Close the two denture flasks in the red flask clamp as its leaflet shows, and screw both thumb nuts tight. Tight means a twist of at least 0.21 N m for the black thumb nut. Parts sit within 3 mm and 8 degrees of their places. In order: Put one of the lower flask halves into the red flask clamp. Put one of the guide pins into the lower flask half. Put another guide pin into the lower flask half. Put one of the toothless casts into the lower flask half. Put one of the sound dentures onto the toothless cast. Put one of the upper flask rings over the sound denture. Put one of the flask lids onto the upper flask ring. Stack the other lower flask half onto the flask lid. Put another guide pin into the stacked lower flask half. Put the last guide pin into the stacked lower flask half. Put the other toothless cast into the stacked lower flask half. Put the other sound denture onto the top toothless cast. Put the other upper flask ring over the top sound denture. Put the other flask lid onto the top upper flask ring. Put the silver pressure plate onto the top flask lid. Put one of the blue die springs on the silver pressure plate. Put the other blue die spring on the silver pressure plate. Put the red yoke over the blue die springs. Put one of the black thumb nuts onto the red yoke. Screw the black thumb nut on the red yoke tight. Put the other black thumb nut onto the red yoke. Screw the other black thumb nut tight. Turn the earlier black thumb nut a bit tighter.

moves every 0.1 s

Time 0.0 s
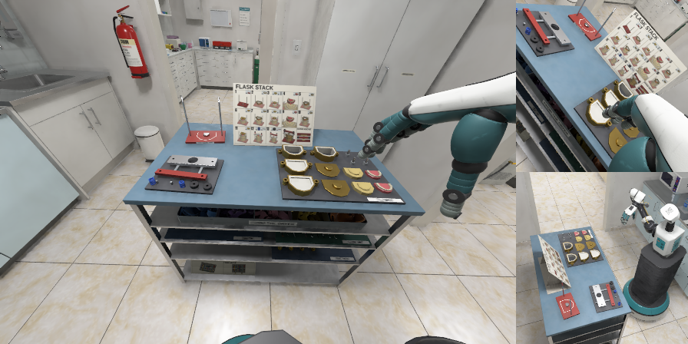C540 R550534294500600500464500593096t515488623i521606624m504606625r487607622l472604602e621526243 E479532

R498498500
hold
R497498499499500501500
R496498499498501502500
R494498500498501503500
R492498501497501505500
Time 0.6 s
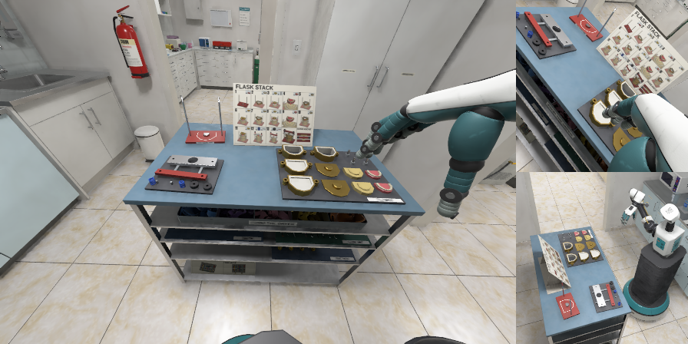C540 R549534294496600497465501594096t515488623i521606624m504606625r487607622l472604602e621526244 E479532

R490498500495502507500
R488498500493503508500
R487497500492503509500
R486497501491504511500
R485496501490505512500
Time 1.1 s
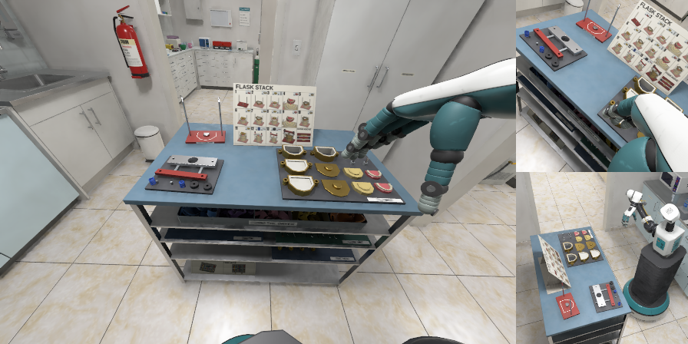C540 R542533294478596484470509595096t515488623i521606624m504606625r487607622l472604602e621526248 E479532

R484495501488505513500
R482494501486506514500
R482493502485507515500
R482491503483508516500
R482490505480509517500
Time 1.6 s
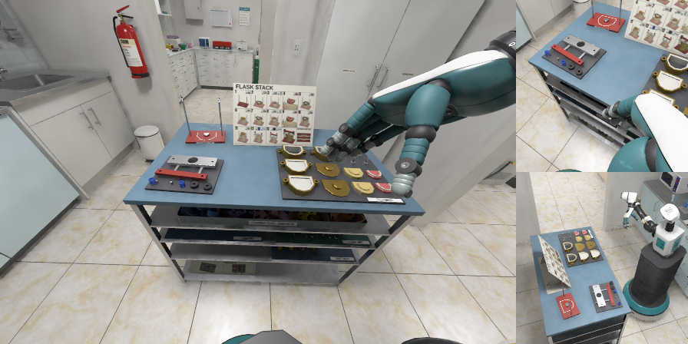C540 R532530294450578463477530593096t515488623i521606624m504606625r487607622l472604602e620528255 E479532

R482489506478510517500
R483487508476511517500
R484486510474511517500
R486485513471512517500
R488485516469512517500
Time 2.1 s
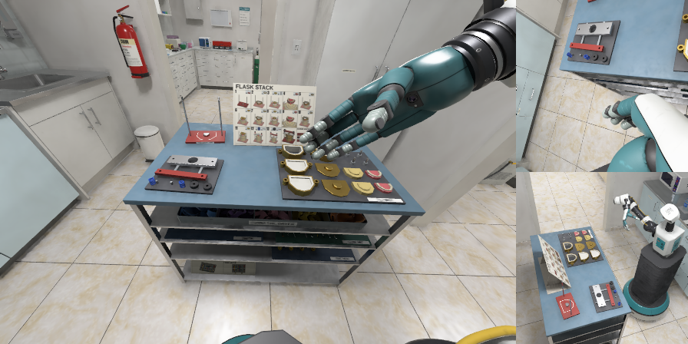C540 R524521299421534448480565573096t515488623i521606624m504606625r487607622l472604602e619532263 E479532

R490485520467513517500
R492486524464514516500
R495487528461514516500
R498490532459513516500
R501493536457513515500
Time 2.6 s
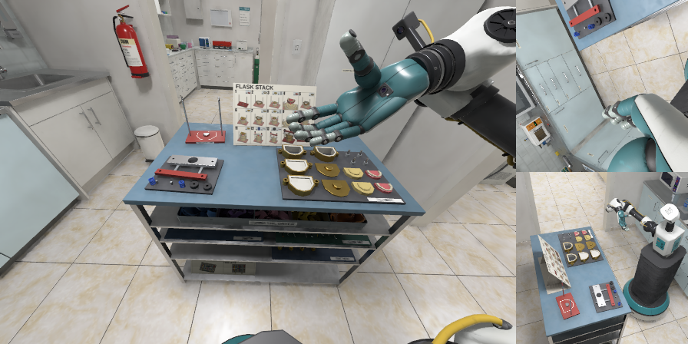C540 R521514313409480464469591526096t515488623i521606624m504606625r487607622l472604602e618540272 E479532

R505497541455512515500
R508502545453512515500
R512508548451511515500
R515513549449510516500
R519517551448510517500
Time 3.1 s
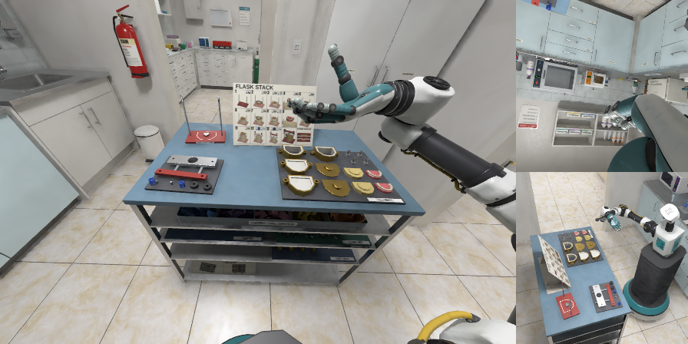C540 R527516340418446520443570456096t515488623i521606624m504606625r487607622l472604602e617552276 E479532

R524519555448510521500
R530518558448511527500
R534514558451512531500e491545503
R532508552458512532500e489545505
R528504545464510531500e486539506
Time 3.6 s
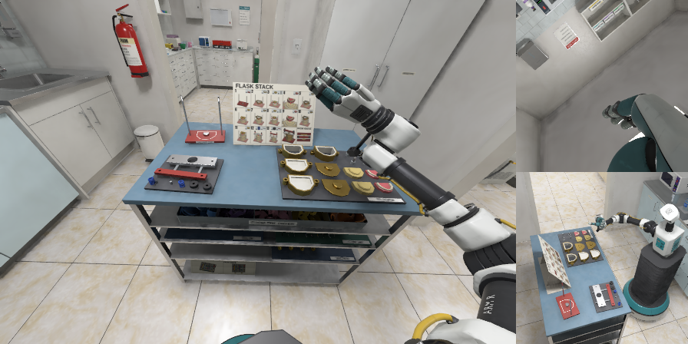C540 R546526375457464583420472446096t515488623i521606624m504606625r487607622l472604602e614571278 E479532

R524505540467508530500
R519510537468506530500
R513515534470504529500
R507519530472504524500
R502520527476505518500
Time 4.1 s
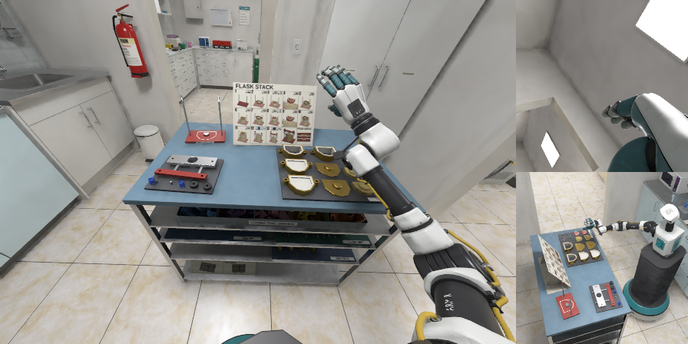C540 R556537395474502597447416487096t515488623i521606624m504606625r487607622l472604602e604589283 E479532

R498518524481508509500
R497514520486511499500
R498510517491514490500
R502506514495517482500
R505504511496518477500
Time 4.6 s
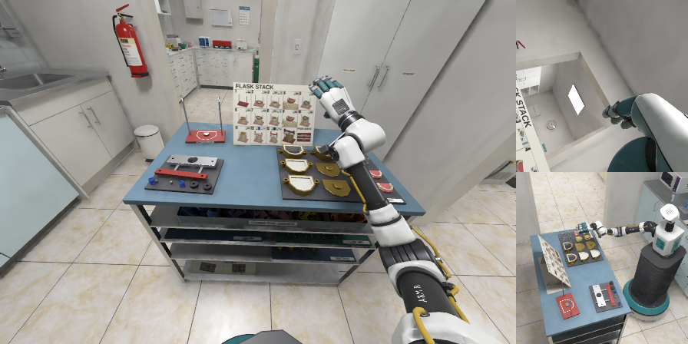C540 R556546405496522598441421516096t515488623i521606624m504606625r487607622l472604602e591597291 E479532

R508502508495517476500
R508502506494515477500
R508504504492514479500
R508508502490512483500
R506514501487510489500
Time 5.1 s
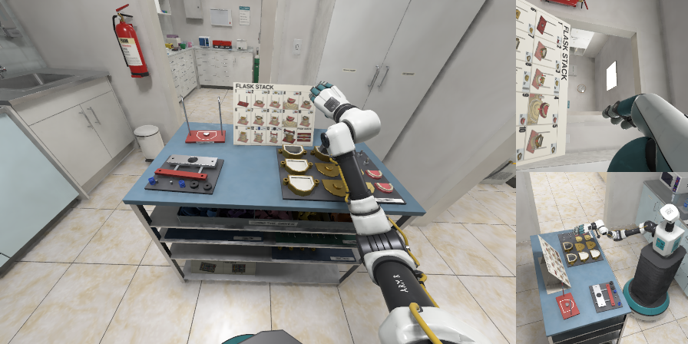C540 R563551409535530589423455546096t515488623i521606624m504606625r487607622l472604602e580599298 E479532

R504522501483509495500
R502528500481508501500
R499533498480508507500
R495536496479508512500
R492536494478509515500
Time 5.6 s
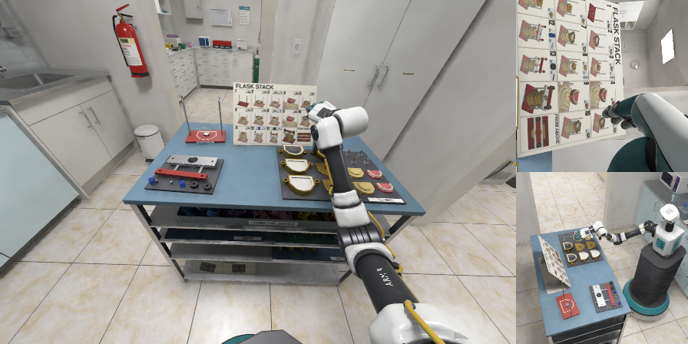C540 R563571408541564565435470570096t515488623i521606624m504606625r487607622l472604602e569599303 E479532

R490534493479510516500
R487530492480512517500
R485524491481513518500
R484517491483513517500
R484511492486513515500
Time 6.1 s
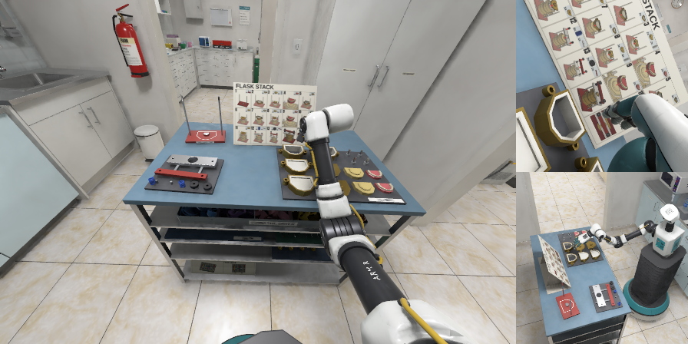C540 R555586403526592529461482590096t515488623i521606624m504606625r487607622l472604602e558598308 E479532

R484507493489513513500
R485504494491512512500
R486501495492511511500
R487500496493510509500
R488498496494509508500
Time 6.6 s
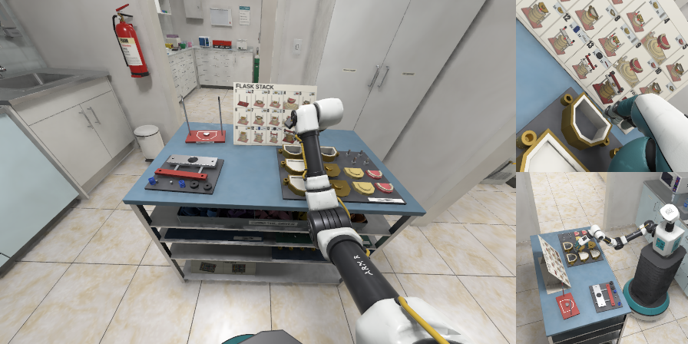C540 R547589400511599510484492598096t515488623i521606624m504606625r487607622l472604602e550595311 E479532

R488498496494508507500
R490497497495507506500
R491498497496506505500
R493498497497505504500
R495498497498503503500
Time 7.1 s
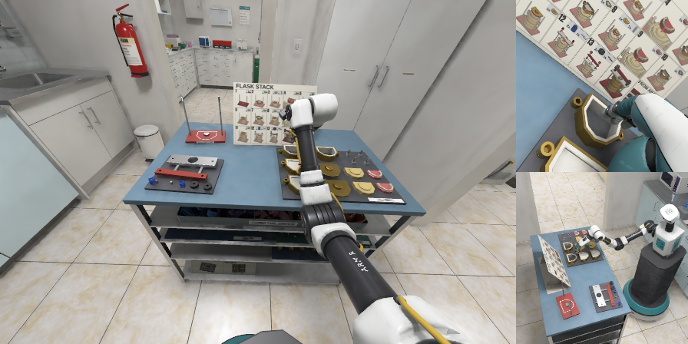C540 R543589398501600501497499600096t515488623i521606624m504606625r487607622l472604602e546592313 E479532

R496497498499502502500
R497497498499502501500
hold
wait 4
R499497498
R499496497
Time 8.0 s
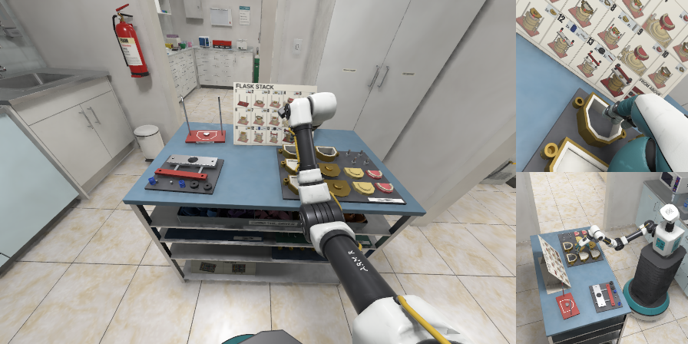C540 R542589398500600500499500600096t515488623i521606624m504606625r487607622l472604602e545591313 E479532

hold
hold
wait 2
Ri501500500r500494501l500499501
Ri502500500m501500500r500467498l502482507
Rm502500500r502439474l505451500
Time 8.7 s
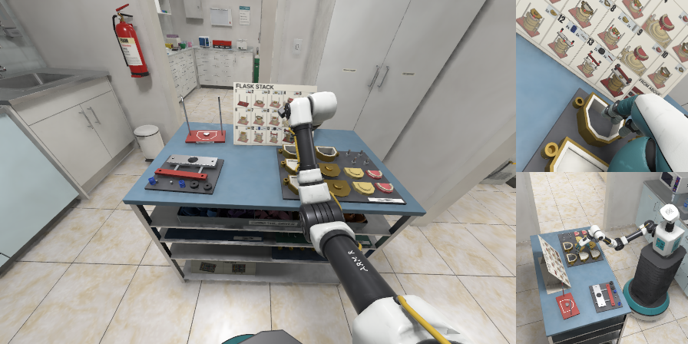C540 R542588398500600500499500600096t515488623i522605624m504606625r487594623l472599605e545591313 E479532

Ri502500500r502446453l507438474
Rr504472453l505459454
Rr502494475l503487460
Rr500499493l500500481
Rr500500494l501500494
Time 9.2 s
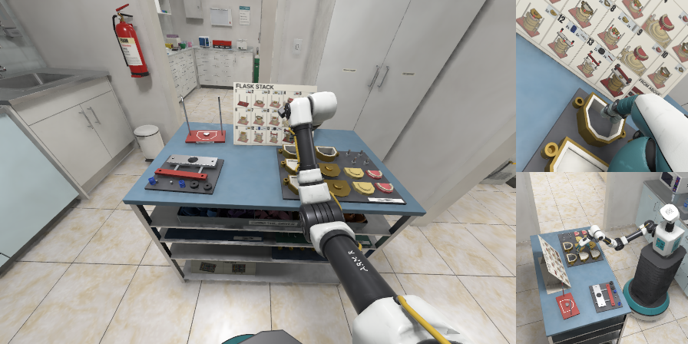C540 R542588398500600500499500600096t515488623i524605624m506606625r490540571l478539561e545591313 E479532

R503504497t500502500i500496501m500499500
R511517493500501500500t500511503i499492503m500494501l501500498
R515529491t500504501i500496501m500497500l500500499
R513533492500501500500t500511502i500494501m500493500r500500498l500501499
R507526495501501500500t500498499i500502499m500499499r500501500l500500501
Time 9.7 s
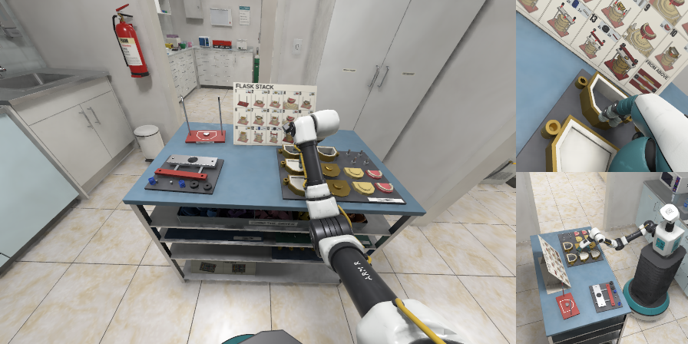C540 R547601395500600500500500600086t515498625i524597626m506600625r490540565l479539559e552599308 E479532

R502512497r500500501l500500501
Rr500500501
Rt500498500
hold
hold
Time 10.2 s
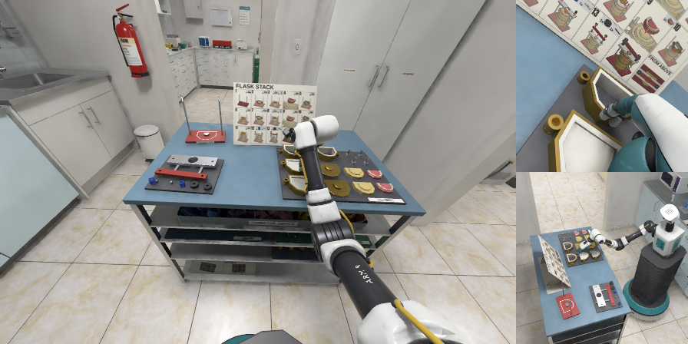C540 R548603395500600500500500600094t515492624i524601625m506601625r490540566l479539560e553602306 E479532

R499499499499501500500
R499501499
R499505499
R500508499
R499509499
